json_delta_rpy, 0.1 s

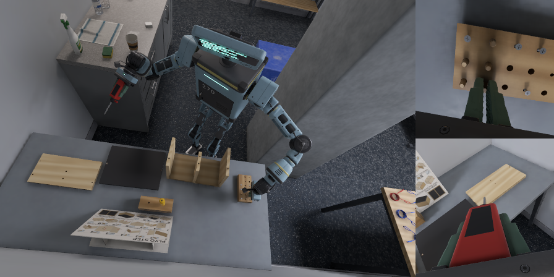R 492 -398 1159, 82 0 -58, -1 -100 0, 42. L 367 542 810, 0 1 -100, -88 -47 0, 6. Base. Camera 888 328 2058, -47 -17 -87, -57 81 15

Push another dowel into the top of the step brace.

{"right": {"grip": 0.29}, "left": {"position": {"x": 0.2, "y": -0.4, "z": 10.1}, "grip": 0.00}}
